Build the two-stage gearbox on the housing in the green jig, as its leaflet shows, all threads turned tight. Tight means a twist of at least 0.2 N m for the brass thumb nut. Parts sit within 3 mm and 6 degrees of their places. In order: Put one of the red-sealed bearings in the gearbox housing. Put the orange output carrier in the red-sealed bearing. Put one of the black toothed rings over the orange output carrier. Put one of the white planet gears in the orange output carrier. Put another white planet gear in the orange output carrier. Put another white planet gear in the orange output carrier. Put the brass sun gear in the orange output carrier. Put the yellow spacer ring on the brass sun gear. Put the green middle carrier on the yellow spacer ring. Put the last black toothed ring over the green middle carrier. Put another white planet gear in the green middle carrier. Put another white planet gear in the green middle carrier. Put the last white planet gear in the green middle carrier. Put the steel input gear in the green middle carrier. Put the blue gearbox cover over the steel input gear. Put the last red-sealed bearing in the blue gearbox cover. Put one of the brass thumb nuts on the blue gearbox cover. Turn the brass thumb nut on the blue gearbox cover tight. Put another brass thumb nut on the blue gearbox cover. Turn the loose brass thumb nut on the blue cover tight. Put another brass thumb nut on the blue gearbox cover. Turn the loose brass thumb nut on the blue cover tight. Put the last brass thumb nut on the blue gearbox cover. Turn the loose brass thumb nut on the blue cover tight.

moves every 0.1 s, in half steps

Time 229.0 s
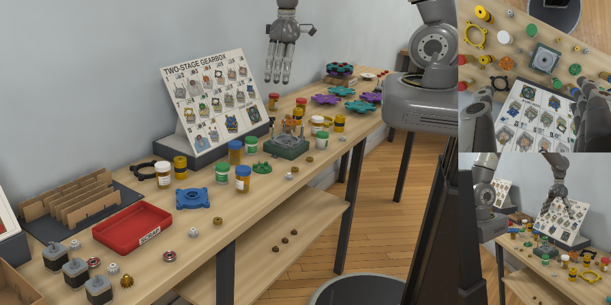C526 R550600602500600500468500405152t500408676i530590678m500590678r470590678e605471545

hold
Ri500503499r500503499
Ri500513494r500513494
Ri500520490r500520490
Ri500527483r500527483
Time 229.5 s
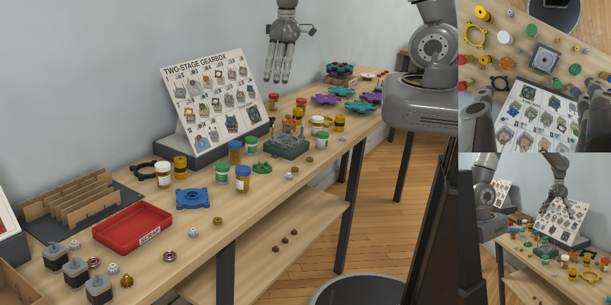C526 R550600602500600500468500405152t500408676i530606671m500590678r470606671e605471545

Ri500521485r500521485
Ri500513489r500513489
Ri500507494r500507494
hold
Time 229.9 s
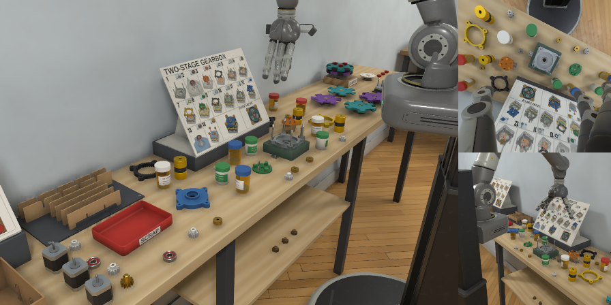C526 R550600602500600500468500405152t500407676i530624657m500590678r470624657e605471545

Rt500501500m500499500
R494504487t500509500m500491500
R484512466t500512500m500488500
R471522440500498500500t500511499m500489499
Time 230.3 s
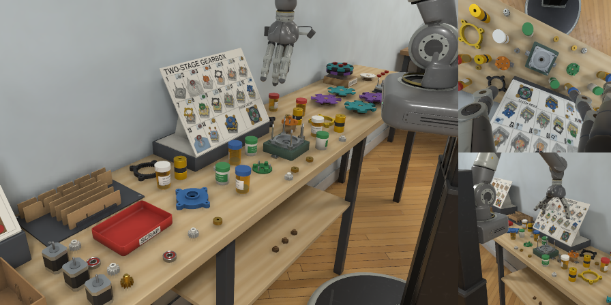C526 R548602597500600500468500405139t500417676i530625657m500579679r470625657e604471544

R458530416t500509499m500490499
R452534403500498500500t500507500m500489500
R448536396500498500500t500507500m500488500
R445538392t500507500m500488500
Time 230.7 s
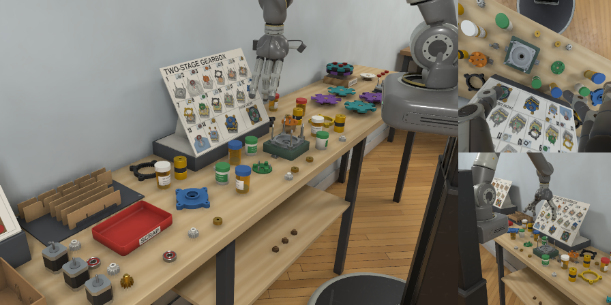C526 R537610575500600500469500405116t500426676i530625657m500565678r470625657e599472539

R447538392500496500500t500507500m500488500
R447538392t500508500m500488500
R445538392498498502500t500508500m500488500
R445538392498498502500t500509500m500488497e456522459
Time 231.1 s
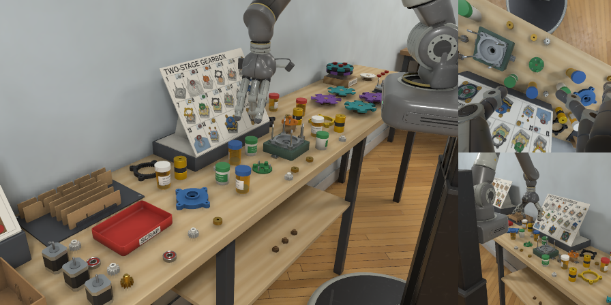C526 R525618551501600500471500404093t500434676i530625657m500551678r470625657e590476532

R447538392t500509500m500488491
R447536392500496502500t500510499m500487484
R446536394t500510500m500488486
R446538394t500510500m500489492
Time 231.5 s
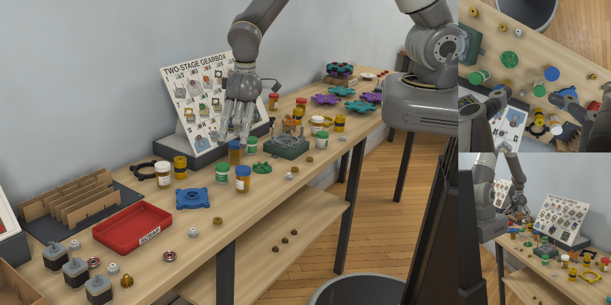C526 R513627527500600501472501404065t500445676i530625657m500533662r470625657e580482522

R447540392498498500500t500511494m500497497
R447538392498496500500t500512490m500496499
R445536392498496502500t500511485e459546443
R446538394t500513487
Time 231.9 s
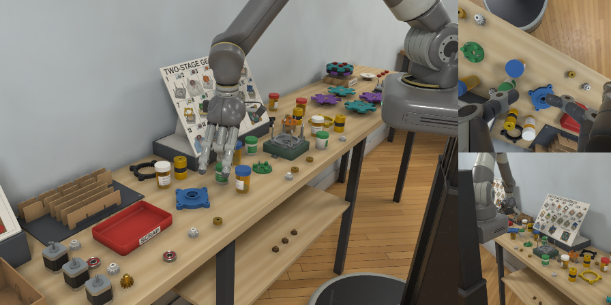C526 R501635503501600500474500403045t500461664i530625657m500529660r470625657e569492510

R448538394500498502500t500510491
R448538394t500507497
R445538392498496502500t500499504i500497503m500491497r500497503
R445538392t500494504i500500501m500499500r500500501
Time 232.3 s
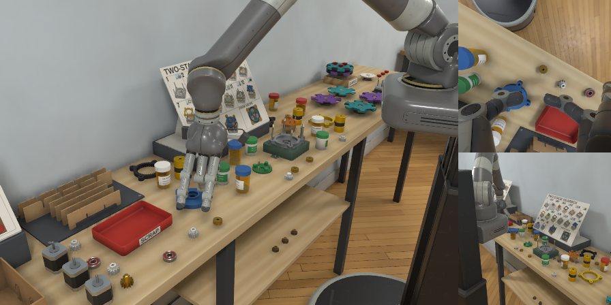C526 R491643481501600501476501403035t500468659i530624657m500526660r470624657e561506497

R446538394498498502500t500502499
R446538394498498502500
R446538394498498502500e479594443
R449534402498496502500i500501499m500501500r500501499
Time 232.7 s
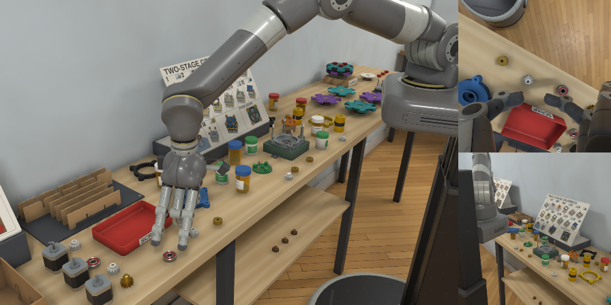C526 R478653455501600500477501403034t500469658i530624658m500527660r470624658e555526485

R457530412
R463526430
R468520447
R477512464
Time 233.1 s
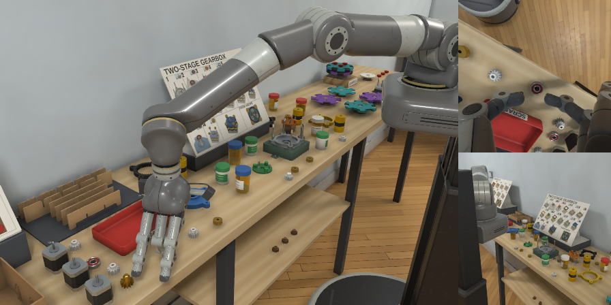C526 R471658440501600500478500402034t500470658i530623658m500527660r470623658e553547478

R489506484i500502498r500502498
R497500496
hold
hold
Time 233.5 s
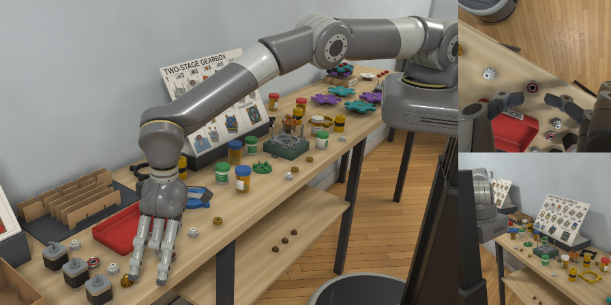C526 R470658438500600500478500402034t500470658i530623659m500527660r470623659e553551477

R500500502500498500500
hold
R500500500
hold
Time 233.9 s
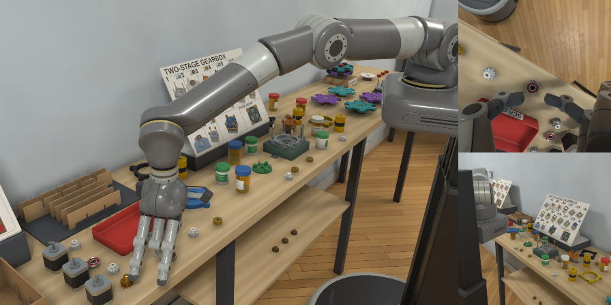C526 R470658438500600500479500402034t500470658i530623659m500527660r470623659e553551477

hold
hold
R499512504
R499526504
R499534504
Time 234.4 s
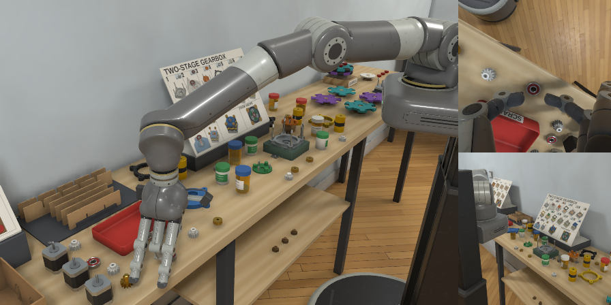C526 R470661439500600500479500402034t500470658i530623659m500527660r470623659e552553477

R500530502
R500524502
R500516500
R500510500
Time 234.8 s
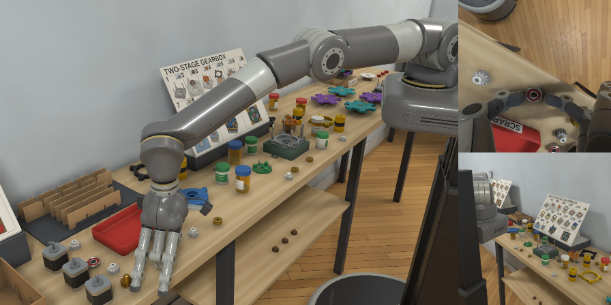C526 R470667439500600500479500402034t500470658i530623659m500527660r470623659e552558478

R500502500
hold
hold
hold
Rt500505500i500502498m500495500r500502498
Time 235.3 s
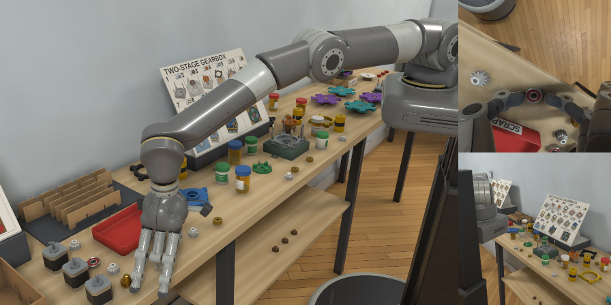C526 R470667439500600500479500402034t500470658i530623659m500527660r470623659e552558478

hold
Rm500495500
Rt500503500m500495500
Rt500503500m500495500
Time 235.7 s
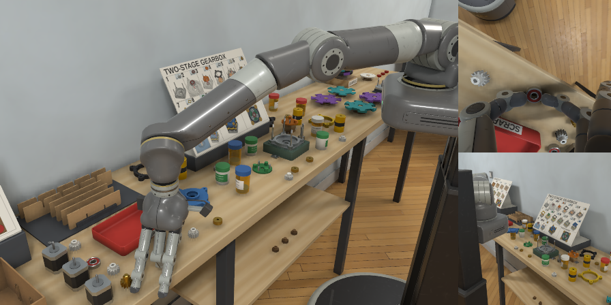C526 R470667439500600500479500402023t500475658i530622659m500521660r470622660e552558478

Rt500503500m500495500
Rt500500499i500502498m500498499r500502498
Rt500502498i500499501m500495497r500499501
R500500502i500494505m500494496r500494505
R500494500t500504498i500492507m500493497r500492507
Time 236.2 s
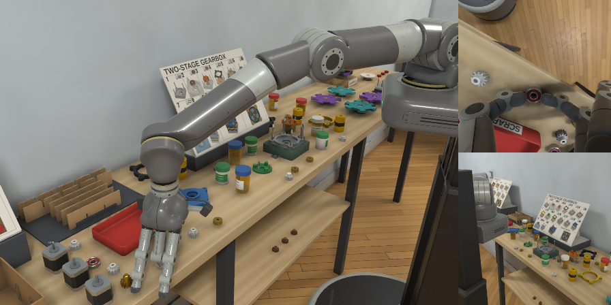C526 R470667439500600500479500402023t500474658i530618663m500520660r470618663e552558478

R500490500i500491507r500491507
R500488500i500493505r500493505
R500490500i500495503r500495503
R500494500
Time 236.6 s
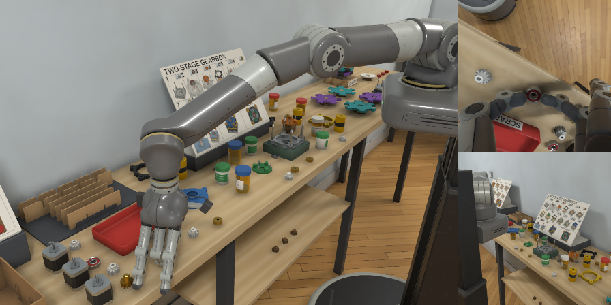C526 R470665439500600500479500402023t500474658i530609669m500520660r470609669e552556478

Ri500496503r500496503
Ri500494504r500494504
Ri500495503r500495503
R500486502i500501499r500501499
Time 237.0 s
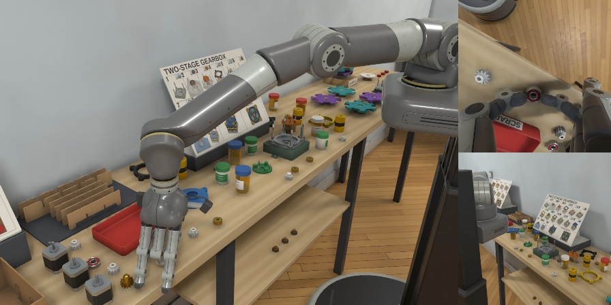C526 R470665439500600500479500402023t500474658i530600675m500520660r470600675e552556478

R500464502
R503440508
R508424519500502500500
R513420538
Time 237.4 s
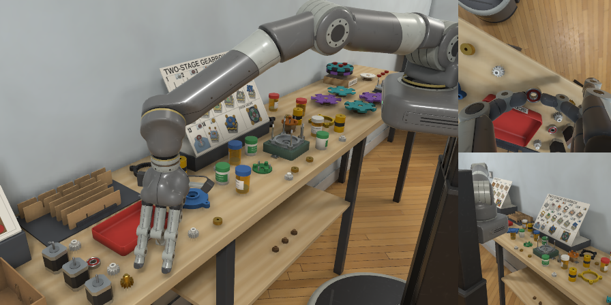C526 R471651442499600500478499402023t500474658i530603673m500520660r470603673e553543479

R519428559
R526448575502502498500
R530470586502504498500
R531486592502504498500
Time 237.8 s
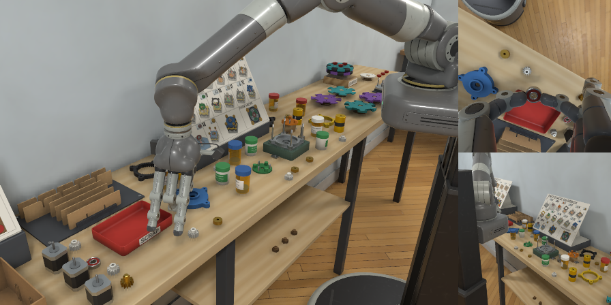C526 R476642457500600500477500403023t500474658i530603673m500520660r470603673e556522486

R532494594500504500500e513444536
R533498591500504500500
R536500593502504498500
R536500593502504498500
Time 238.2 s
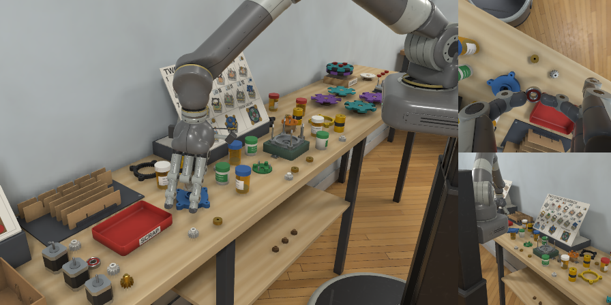C526 R484641480500600500474500404023t500474658i530603673m500520660r470603673e559511495

R538500593502504498500
R541498590502504500500
R543498588500504500500
R545500587500504498500
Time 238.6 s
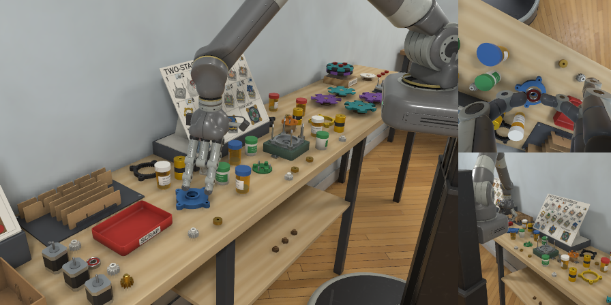C526 R493641500499600500471500404023t500474658i530603673m500520660r470603673e562502506

R547500587502504498500
R549500587502504500500e517472536
R550500584e517474536
R550500584500504498500e516476542
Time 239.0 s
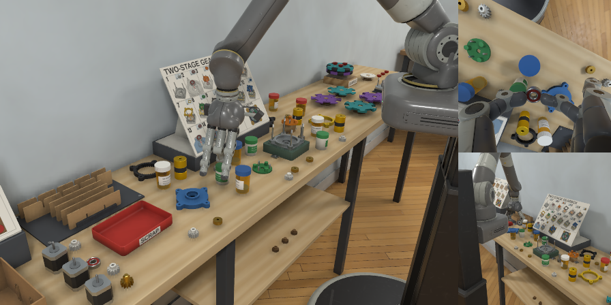C526 R504641519500600500469500405023t500474658i530603673m500520660r470603673e566496515

R551500586
R551500586502504498500
R550498584502504500500
R554498582500504500500
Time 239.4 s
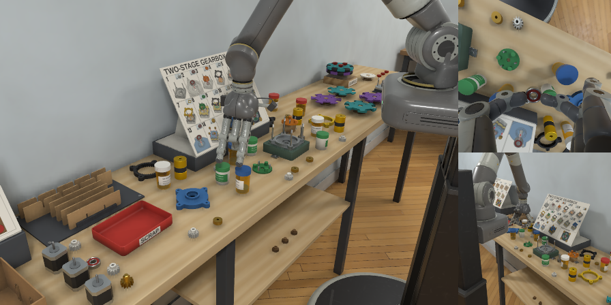C526 R515641538500600500466500406023t500474658i530603673m500520660r470603673e570491525

R556500581500504500500
R558500581502504500500
R559500577502504498500
R561500576500504498500
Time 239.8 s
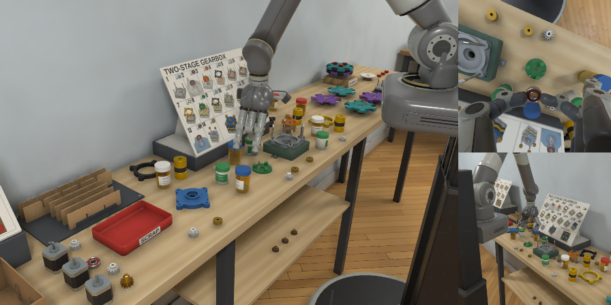C526 R528641556500600500463501407023t500474658i530603673m500520660r470603673e575487536

R563500576500504500500
R565500575502504500500e525488538
R566500573502504500500e527490536
R566502571500504498500e528494542
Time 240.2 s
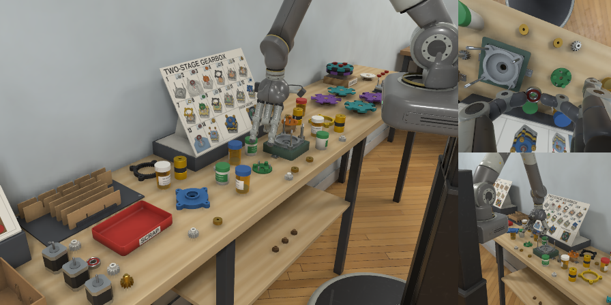C526 R540641570500600501460501408023t500474658i530603673m500520660r470603673e581485546

R568508571500504498500e525498546
R563522566502504500500e515506550
R553536555502504500500e504518552
R538542540e494526546
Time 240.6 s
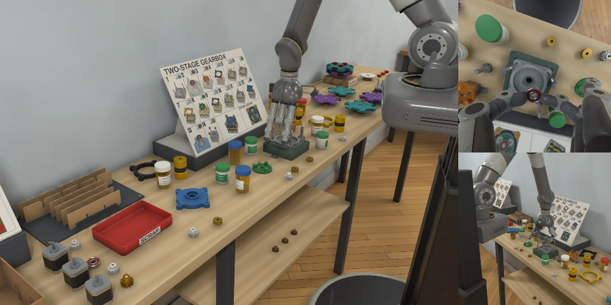C526 R555647586501600501458501409023t500474658i530603673m500520660r470603673e585486558

R518542521e485528531
R507530507e485522517
R502514500e493510505
Re498502500
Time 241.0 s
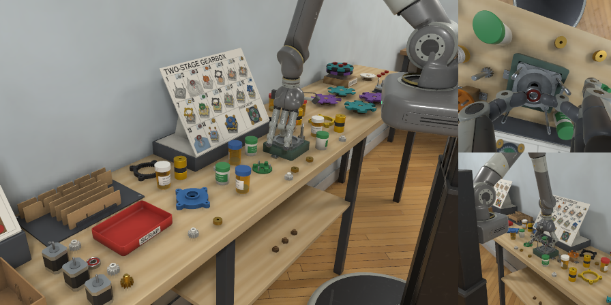C526 R556652588501600501458501409023t500474658i530603673m500520660r470603673e582491563

R500498500
hold
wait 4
R500502500
R500508498498500500500
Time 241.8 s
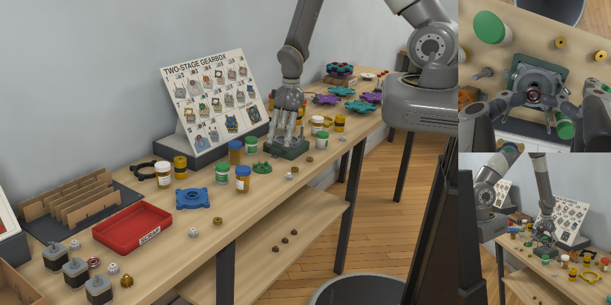C526 R556652588501600501458501409023t500474658i530603673m500520660r470603673e582491563

R500510498
R500510500
R500510500500500502500
R500512500
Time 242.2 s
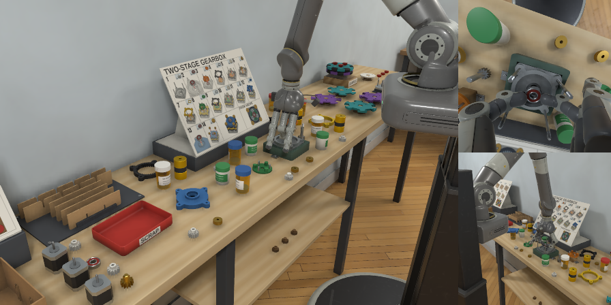C526 R556655587501600500458501409023t500474658i530603673m500520660r470603673e582493565

R500512502
R500510500
R500510500
R500510500
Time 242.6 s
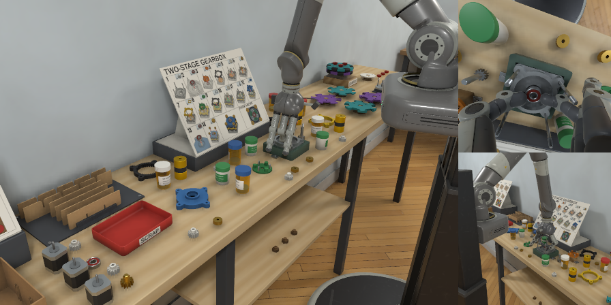C526 R556657587500600500458500409023t500474658i530603673m500520660r470603673e580495566

R500510500
R500508500
hold
hold
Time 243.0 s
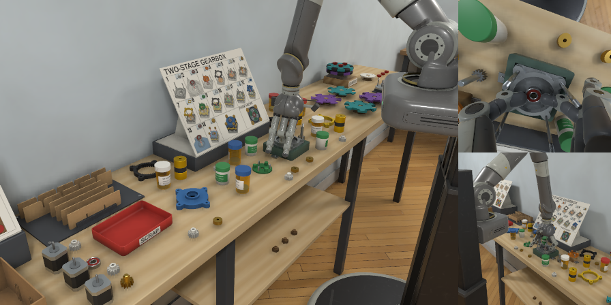C526 R556659587500600501458501409023t500474658i530603673m500520660r470603673e580496567

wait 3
Rt500502499i500503499m500497498r500503499
Rt500501500i500501500m500499500r500501500
Rt500498500m500502500
Rt500497500i500499501m500503500r500499501
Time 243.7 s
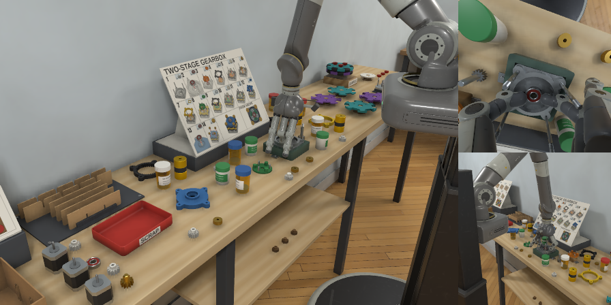C526 R556659587500600501458501409023t500474658i530604673m500521660r470604673e580496567

Rt500496500m500504500
Rt500496500i500501499m500505500r500501499
Ri500503498m500505500r500503498
Rt500497501m500505501
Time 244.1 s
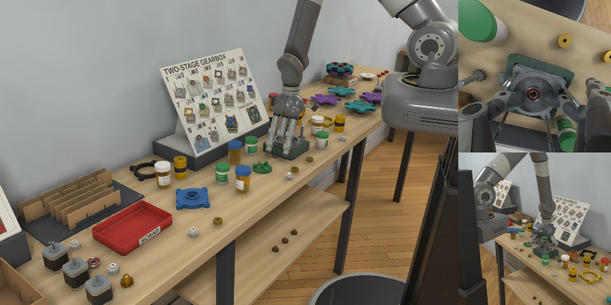C526 R556659587500600501458500409030t500471657i530605672m500525659r470605672e580496567

Rt500497501i500501500r500501500
hold
Rt500497501i500501500m500503501r500501500
hold
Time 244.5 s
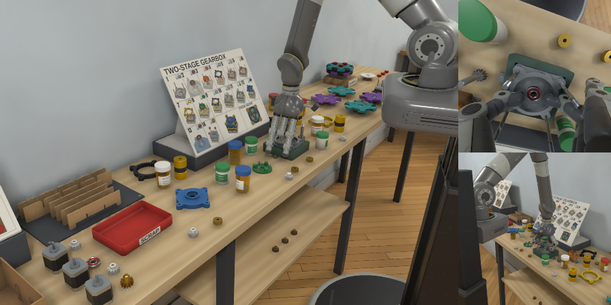C526 R556659587500600501458500409032t500470657i530605672m500526660r470605672e580496567

Ri500502499m500503502r500502499
R502494500t500500501i500514490m500502501r500514490
R502476500t500503500i500517487m500498499r500517487
R500458500t500505499i500510492m500493497r500510492e518470474
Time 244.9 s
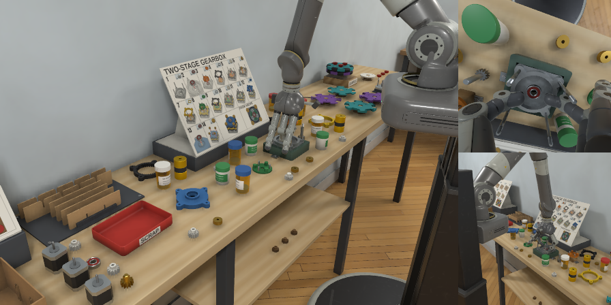C526 R557655587500600500458500409032t500471658i530618663m500526660r470618663e581494566

R498450500i500498501r500498501
R500462498t500501500i500505496m500501501r500505496
R500482500i500511490r500511490
hold
